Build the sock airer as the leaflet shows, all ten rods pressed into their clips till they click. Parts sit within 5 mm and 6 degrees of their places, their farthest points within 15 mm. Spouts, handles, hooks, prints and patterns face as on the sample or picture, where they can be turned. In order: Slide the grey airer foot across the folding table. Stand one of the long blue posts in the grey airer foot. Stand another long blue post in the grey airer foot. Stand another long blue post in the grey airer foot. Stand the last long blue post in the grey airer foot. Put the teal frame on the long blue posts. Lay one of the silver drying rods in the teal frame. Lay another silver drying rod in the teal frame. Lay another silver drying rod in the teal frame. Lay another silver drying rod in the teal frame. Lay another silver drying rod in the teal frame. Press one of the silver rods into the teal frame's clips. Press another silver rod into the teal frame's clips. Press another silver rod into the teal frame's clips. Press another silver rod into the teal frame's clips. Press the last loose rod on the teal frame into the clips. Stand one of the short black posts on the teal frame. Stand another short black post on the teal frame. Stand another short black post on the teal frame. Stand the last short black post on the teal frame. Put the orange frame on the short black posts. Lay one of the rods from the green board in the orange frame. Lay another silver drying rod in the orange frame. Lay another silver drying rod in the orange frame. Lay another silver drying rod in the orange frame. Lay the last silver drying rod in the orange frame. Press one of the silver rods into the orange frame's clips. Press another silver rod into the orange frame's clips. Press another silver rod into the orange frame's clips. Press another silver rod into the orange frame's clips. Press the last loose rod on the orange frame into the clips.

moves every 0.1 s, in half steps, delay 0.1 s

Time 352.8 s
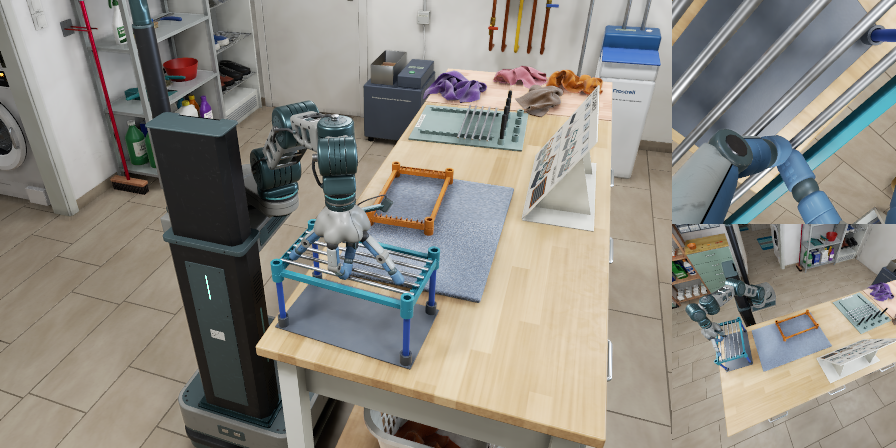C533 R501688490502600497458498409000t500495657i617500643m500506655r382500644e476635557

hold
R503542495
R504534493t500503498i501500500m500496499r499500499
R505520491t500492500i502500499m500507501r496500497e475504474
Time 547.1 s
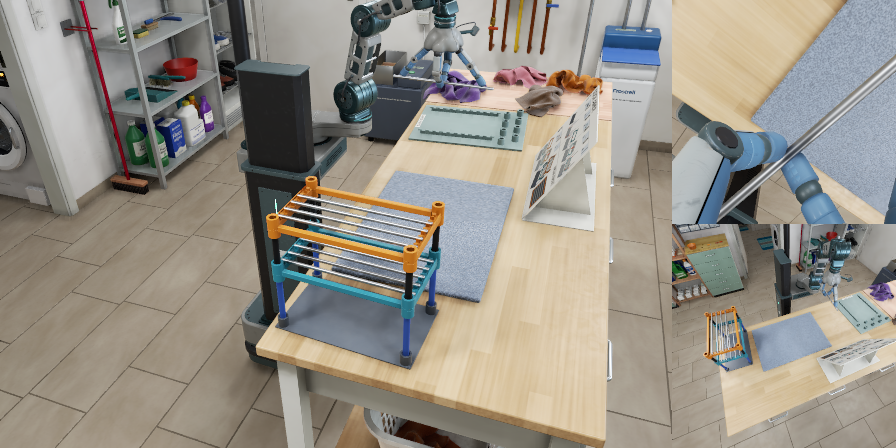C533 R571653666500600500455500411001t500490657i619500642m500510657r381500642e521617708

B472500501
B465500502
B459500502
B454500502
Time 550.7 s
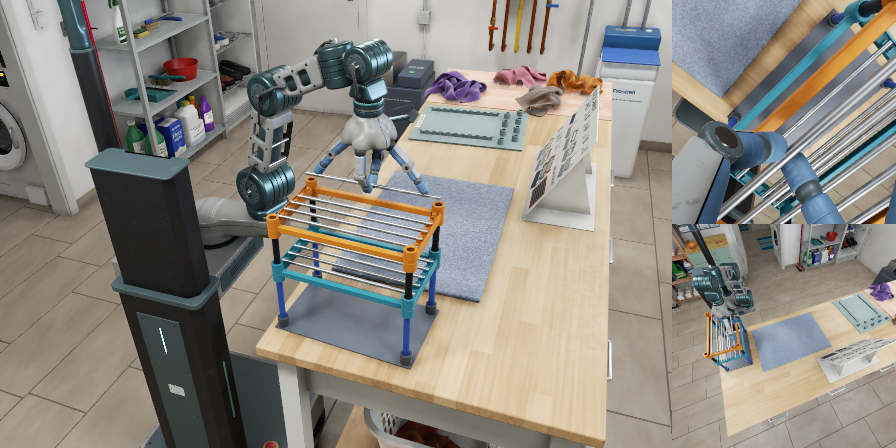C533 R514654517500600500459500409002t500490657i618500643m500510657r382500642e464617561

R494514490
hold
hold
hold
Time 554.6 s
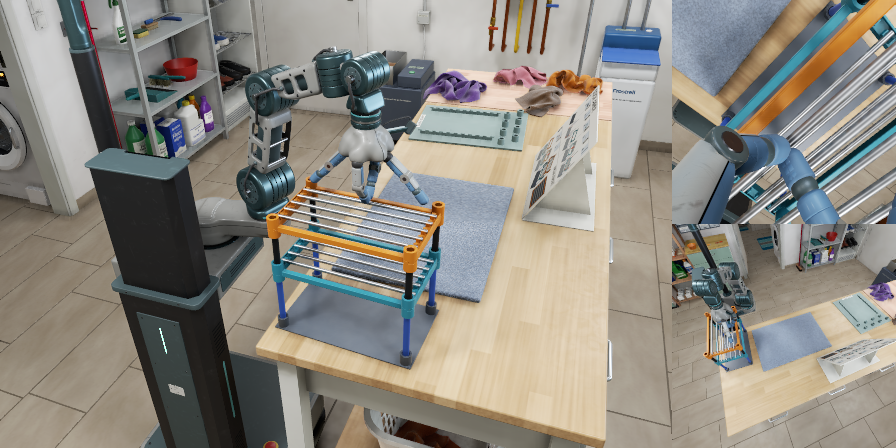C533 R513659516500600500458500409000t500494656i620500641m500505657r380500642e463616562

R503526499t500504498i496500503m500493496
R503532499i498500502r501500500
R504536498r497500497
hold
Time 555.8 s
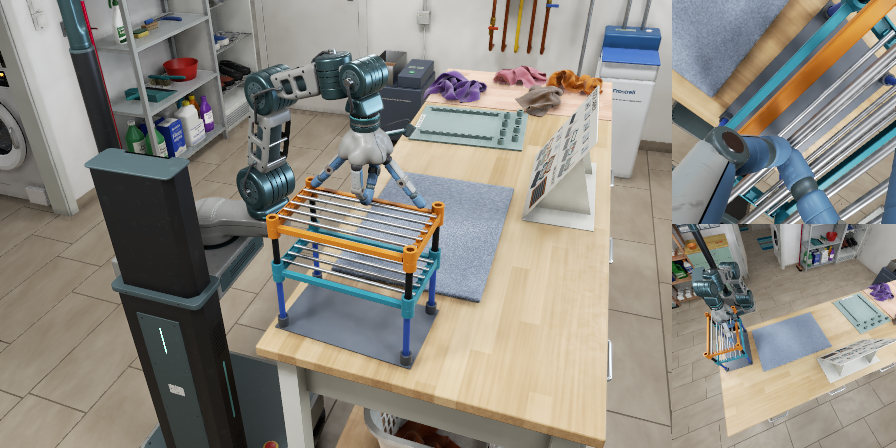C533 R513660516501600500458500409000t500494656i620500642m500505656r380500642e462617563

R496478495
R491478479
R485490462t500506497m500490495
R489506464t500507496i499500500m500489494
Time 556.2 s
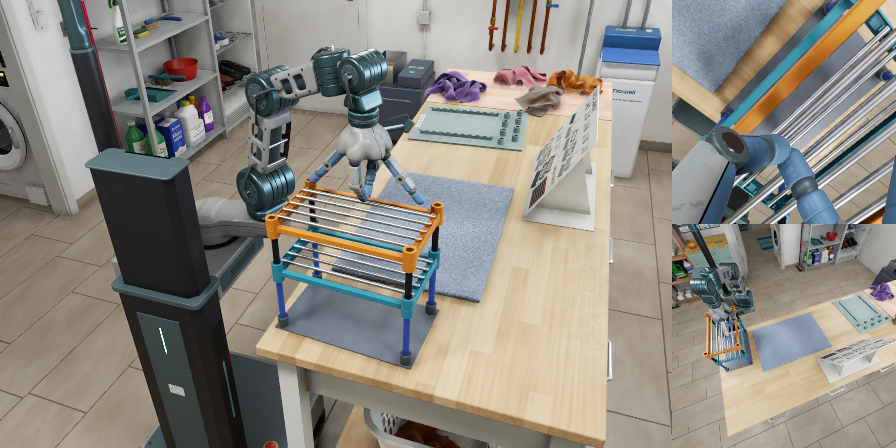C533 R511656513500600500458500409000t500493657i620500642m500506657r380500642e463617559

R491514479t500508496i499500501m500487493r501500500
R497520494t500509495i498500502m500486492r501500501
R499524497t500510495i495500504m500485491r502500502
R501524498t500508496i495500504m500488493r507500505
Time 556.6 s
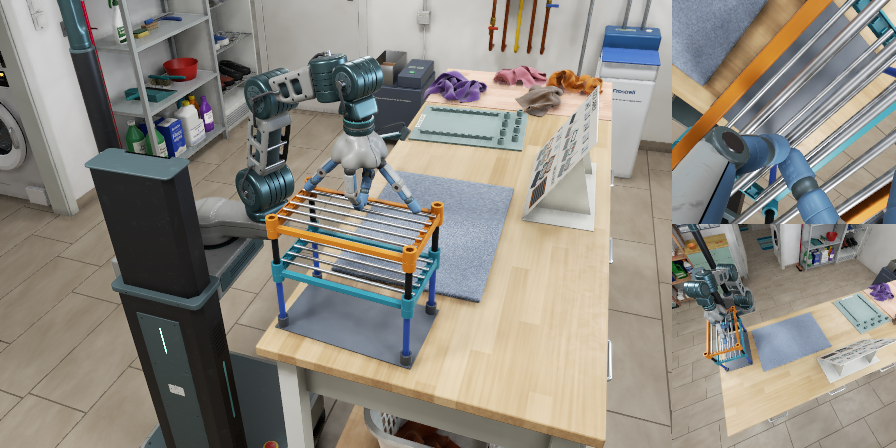C533 R510659509500600500458500409000t500493657i619500643m500506657r381500643e463617559

R501526498t500504498i495500503m500492496r506500505
R502532497i498500501r502500501
R504536498r500500499
R504536498i502500499r496500497
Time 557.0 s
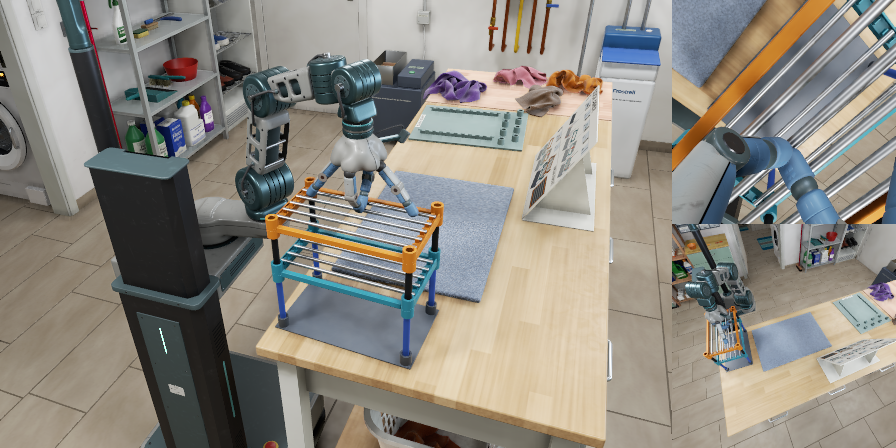C533 R510660509501600499458500409000t500495655i613500647m500506657r386500647e462617559

hold
Ri502500498r498500499
Ri503500498r499500499
Ri502500498r497500498
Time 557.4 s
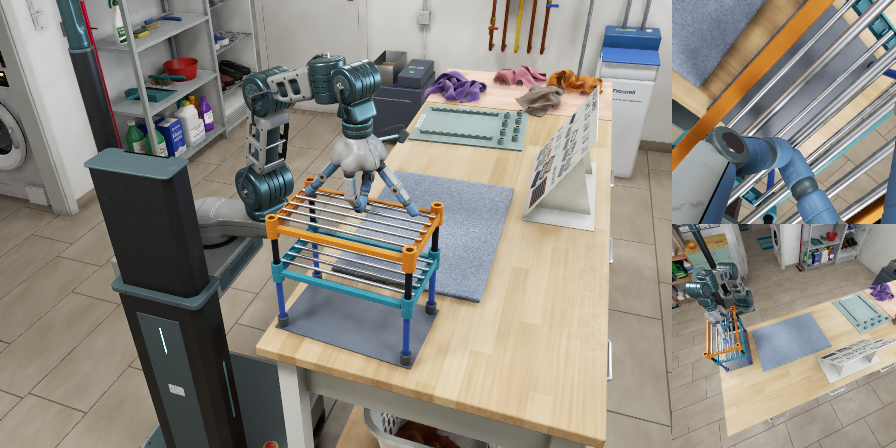C533 R510660509502600499458500409000t500495655i616500645m500506657r383500644e462617559

R504526498
R501506498
R501490498
R500482500
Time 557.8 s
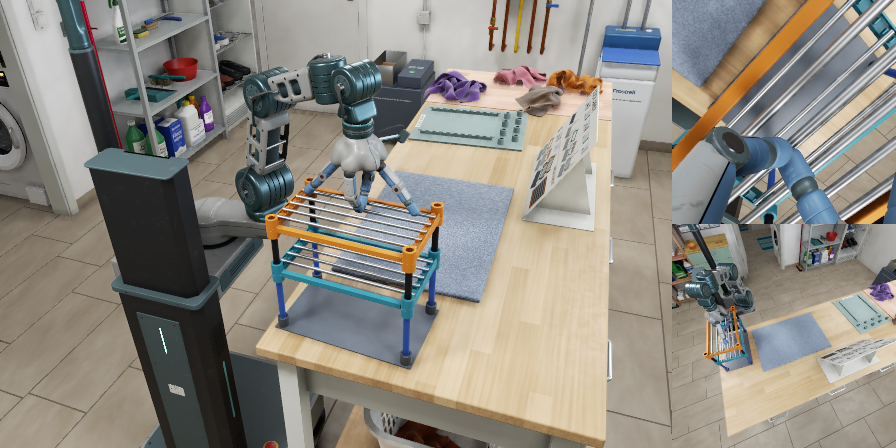C533 R510659509500600500458500409000t500494656i617500644m500506657r380500642e463617558

R496480491
R488486472t500505498i499500501m500490495
R485500462t500506497m500488494
R489510471t500508496i498500502m500487492r501500501
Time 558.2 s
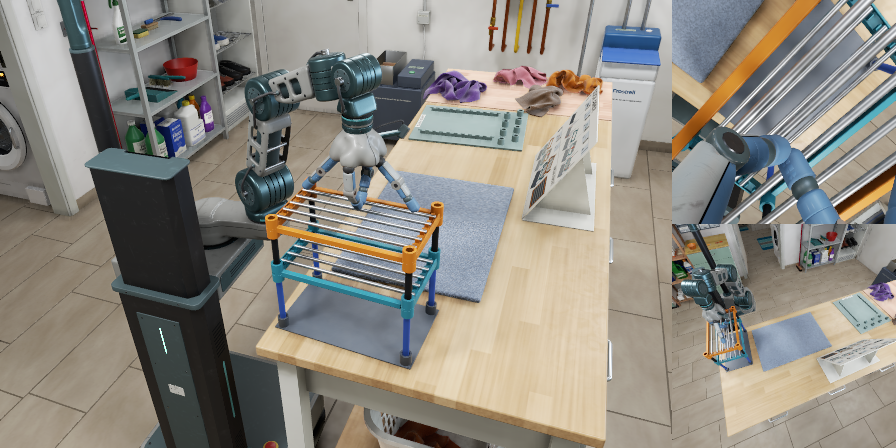C533 R508656505500600500458500409000t500493657i617500644m500507658r380500642e463618554

R495518488
R499522497i498500501m500485492
R501524498t500507496i497500502m500487492r504500503
R500524500t500504498i496500503m500492495r505500504
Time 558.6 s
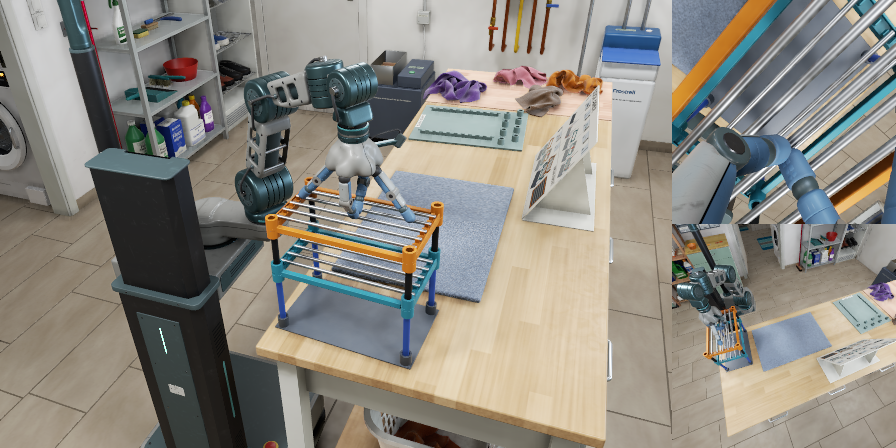C533 R507659502500600500458500409000t500495657i615500646m500506657r381500643e463617555

R503530499m500492496r502500501
R504534498i500500499
R504536498i503500498
R504538498i504500497
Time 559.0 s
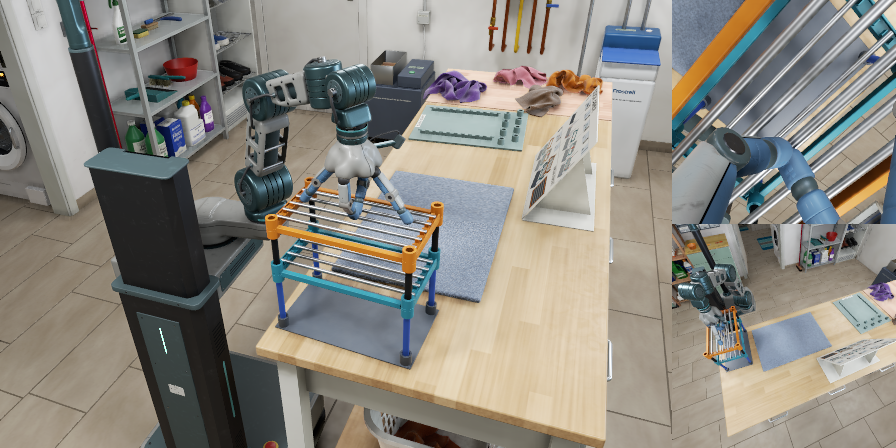C533 R507660503501600499458500409000t500495656i612500648m500506657r384500645e462617555

hold
hold
R503516499i502500499r499500500
R502498501
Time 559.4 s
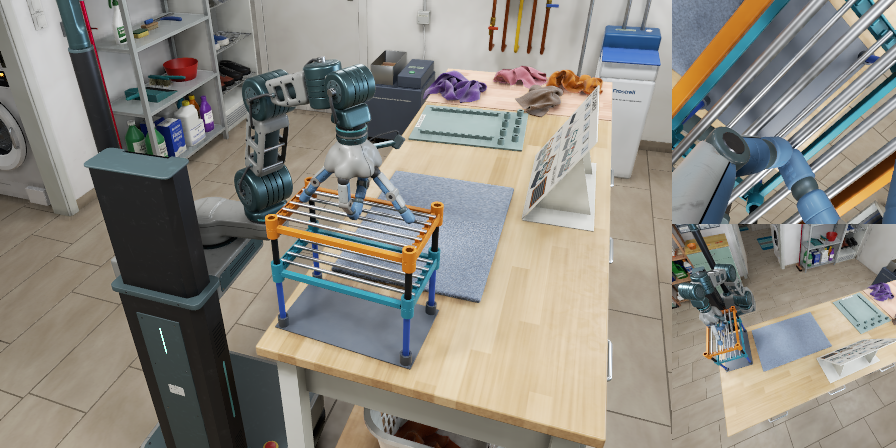C533 R507660502501600499458500409000t500495656i616500645m500506657r384500644e463617555

R502486501
R498480499i502500498r499500499
R490482481t500504498i503500497r497500497
R483492461
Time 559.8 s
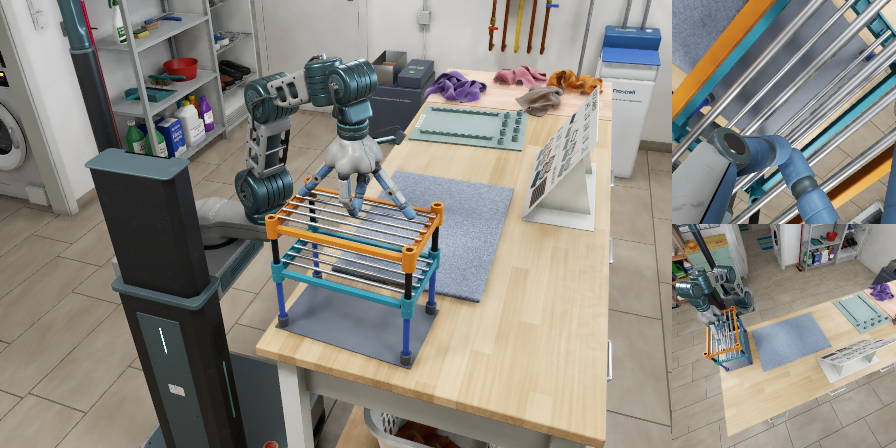C533 R506656501500600500458500409000t500494657i619500643m500507658r382500643e463618552

R485506462t500505497m500490494
R491514479t500506497m500489494
R497520494t500507496i499500500m500487492r501500500
R499524497t500509495i499500501m500485491r501500501
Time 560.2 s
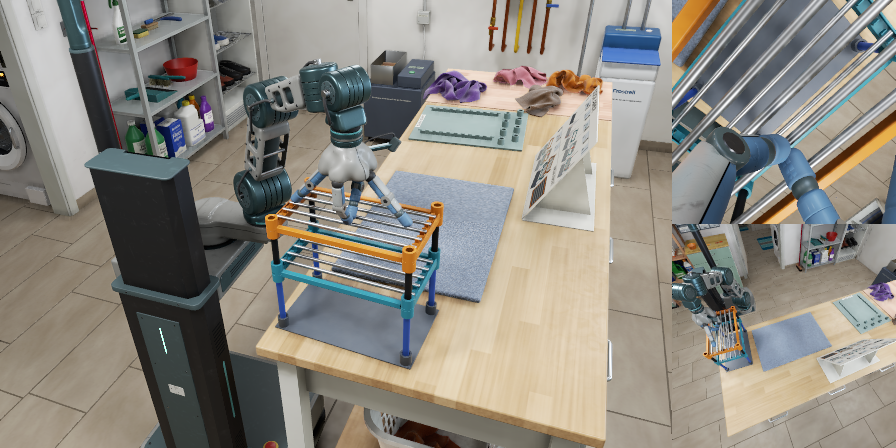C533 R504659496500600500458500409000t500493657i620500642m500507658r380500642e463618549

R501524498t500504498i493500505m500493496r507500505
R503526499t500504498i493500505m500492495r507500505
R504532498i497500502m500492496r503500502
R502536497
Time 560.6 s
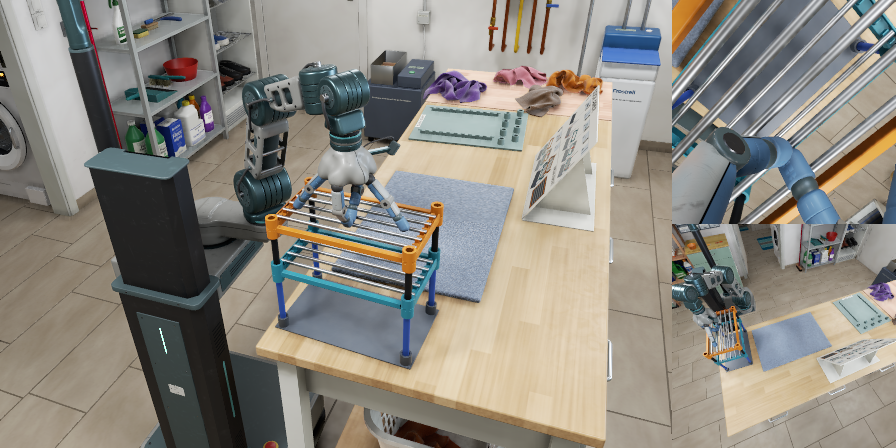C533 R504660496501600499458500409000t500495656i614500646m500506657r386500647e463618551

R503536495i502500498r498500498
hold
hold
R503516499i502500499r498500499
R502496501
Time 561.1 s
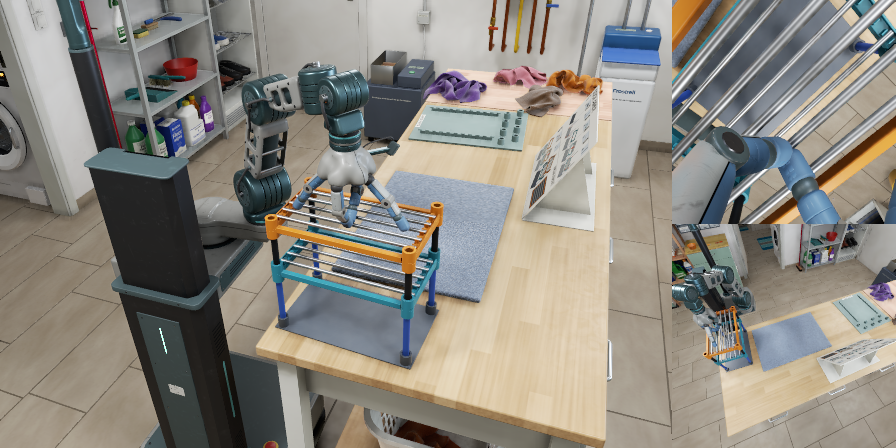C533 R504660496501600499458500409000t500495656i615500645m500506657r385500645e463618550

R502486501
R499480497
R490482481m500491495
R482492462t500506497i499500501m500489494
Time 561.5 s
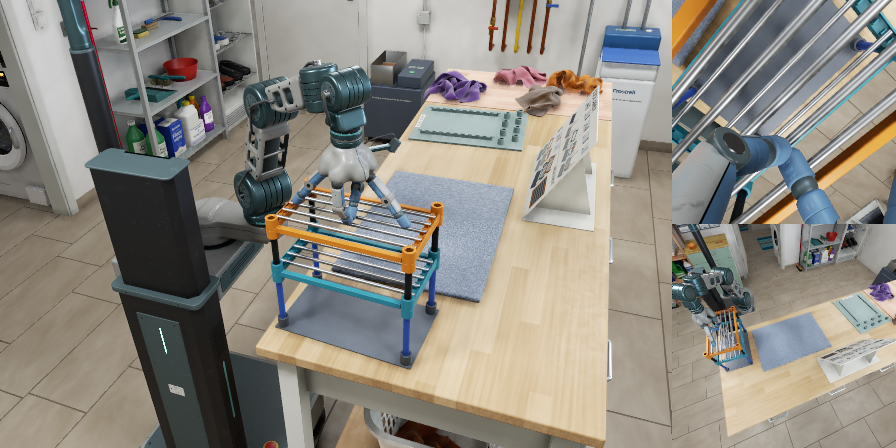C533 R504657495500600500458500409000t500494657i617500644m500507658r383500644e463619547

R484504463m500487493r501500501
R491514479t500508496i498500501m500486492r502500502
R497520494
R498524499t500509495i498500501m500484491r501500500
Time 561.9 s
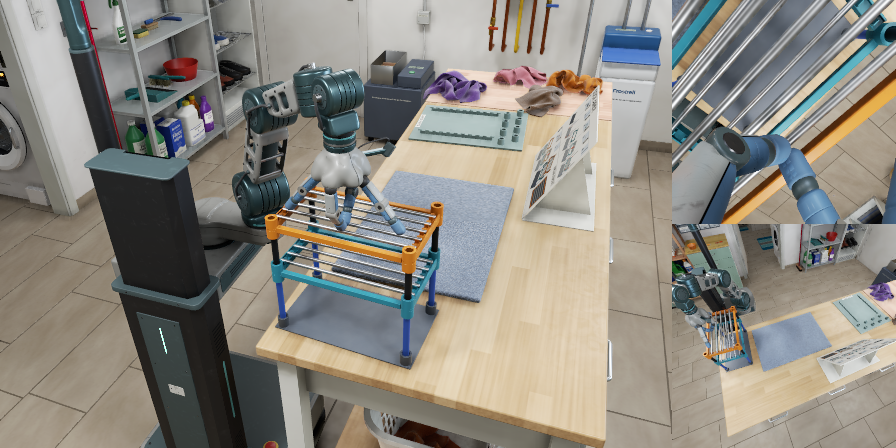C533 R501658489500600501458501409000t500494657i616500645m500507658r384500645e463619545

R500524500t500503498i493500505m500492496r503500502
R501526498t500504498i496500503m500491495r499500500
R504532498i499500501r498500498
R504536498i504500498
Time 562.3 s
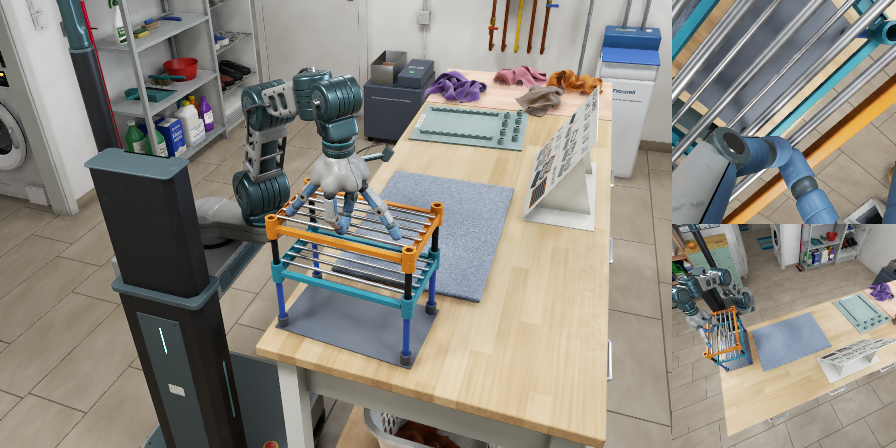C533 R501660489501600499458500409000t500495656i611500648m500506657r385500646e462619546

Ri505500497r497500497
R505536496t500503499r497500497
Ri504500497
Ri504500496r499500499
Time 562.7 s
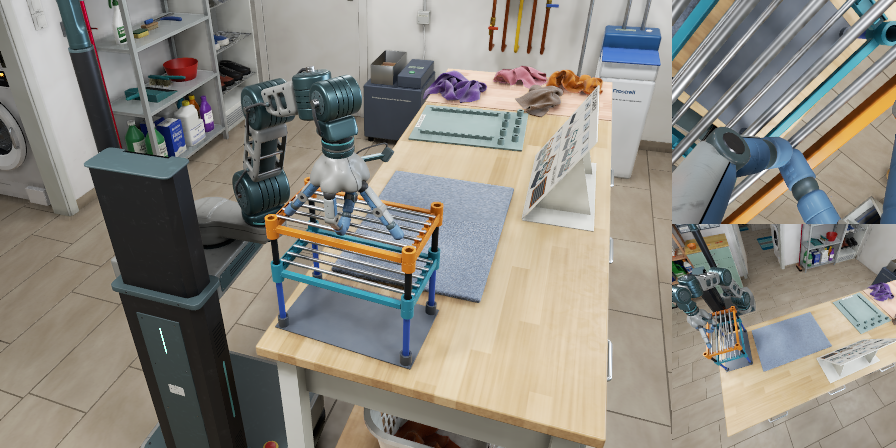C533 R501660489501600499458499409000t500495656i616500645m500507657r381500643e462619546

Rr502500501
R504524498
R503506499
R500490500
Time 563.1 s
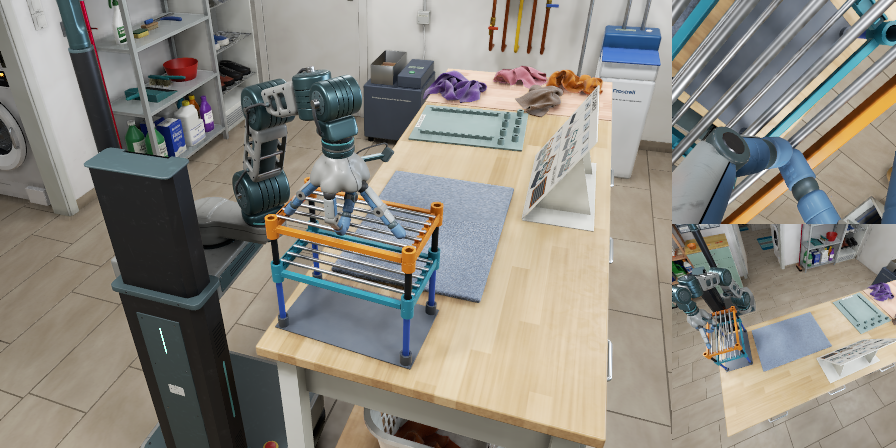C533 R501660489501600499458500409000t500495656i620500642m500507657r383500644e463619545

R500482500
R499480502
Rt500505498m500490495
Rt500506497m500488494r501500501
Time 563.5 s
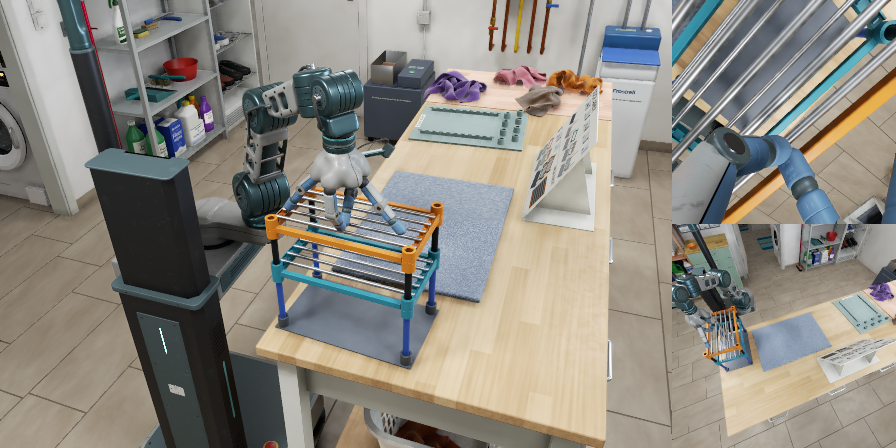C533 R501656489500600500458500409000t500494657i620500642m500507658r383500644e463620544

Rt500507496i499500500m500487493
Rt500507496m500488493
Ri498500501m500487492r501500501
Rt500508496i496500503m500485492r501500501
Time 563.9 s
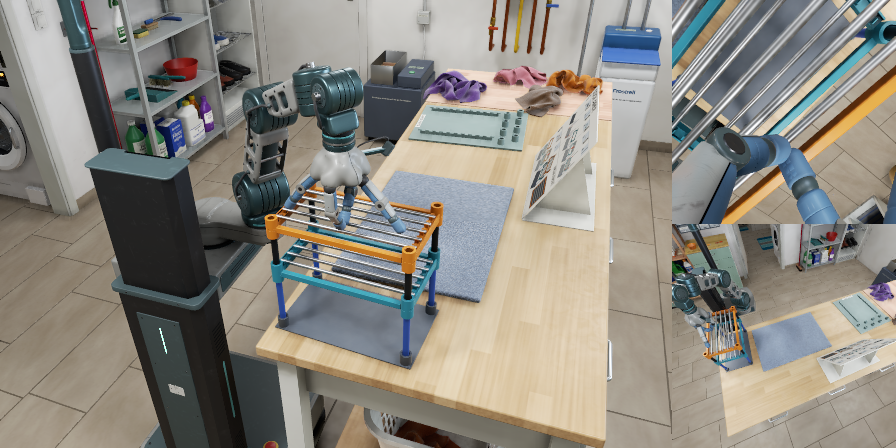C533 R501656489500600500458500409000t500494657i619500643m500507659r384500645e463619544

Rt500503498i493500505m500493496r507500505
Rt500501499i495500504m500495497r506500504
Rm500495497r503500502
Ri499500501m500495496r499500500
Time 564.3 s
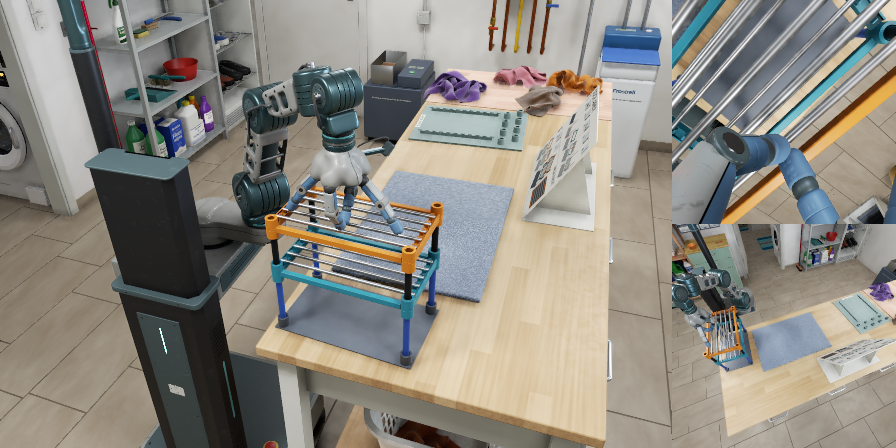C533 R501656489500600500458500409000t500492657i613500647m500508658r389500648e463619544

R500490500t500500499m500498497r498500499
R498472503t500486501i505500497m500512500r494500496
R487458515t500473501i510500493m500530501r490500492
R469458538t500471500i510500491m500535500r490500492
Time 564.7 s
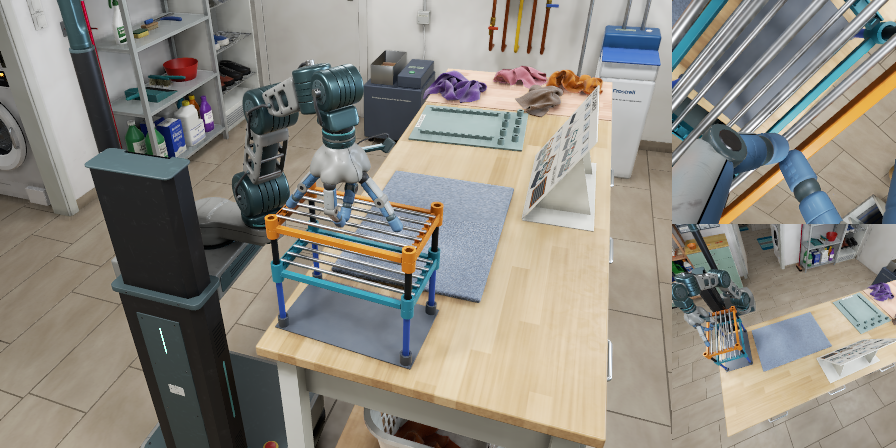C533 R500653490500600500458500409010t500485658i615500646m500513658r385500646e463620543

R451462562t500477499r493500494
R438466580m500512499r496500496e447476578
R438472580
R447480564
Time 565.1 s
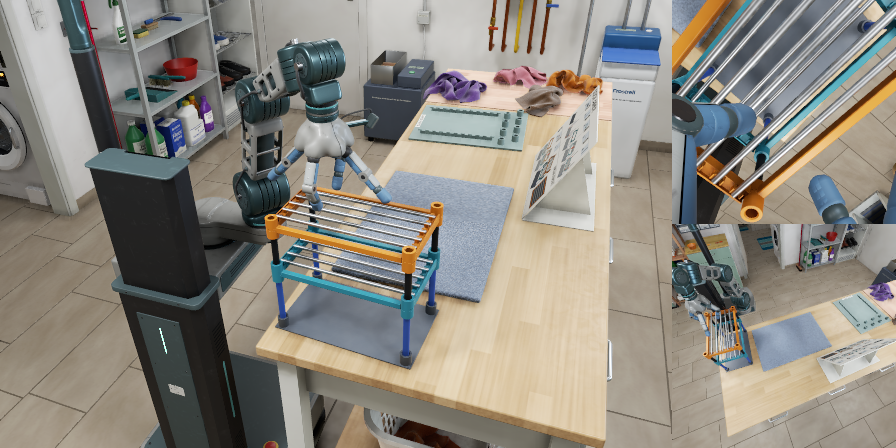C533 R490645504501600500458500409068t500457657i624500639m500543658r377500639e454615558

R466488543
R485496519t500501500
R495500504
hold
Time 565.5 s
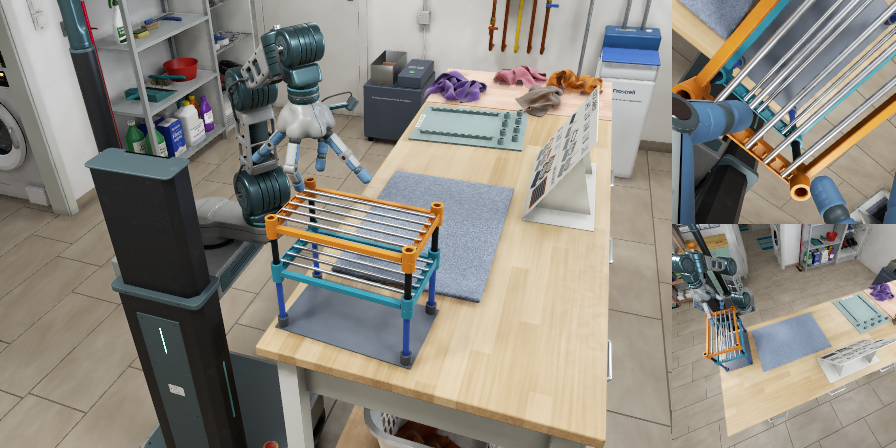C533 R484643511501600500458500409068t500456657i624500638m500543658r376500638e451615563

hold
hold
hold
hold
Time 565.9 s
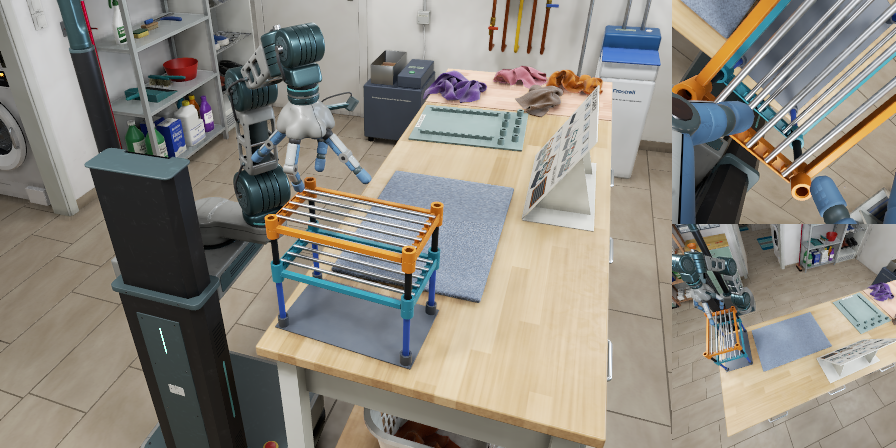C533 R484643511500600500458500409068t500457657i624500638m500543658r376500638e451615563

hold
hold
hold
hold
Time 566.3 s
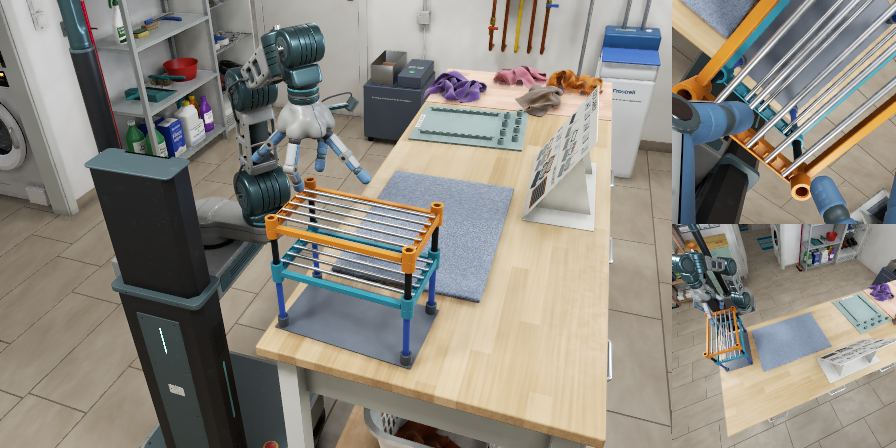C533 R484643511500600500458500409068t500457657i624500638m500543658r376500638e451615563

done
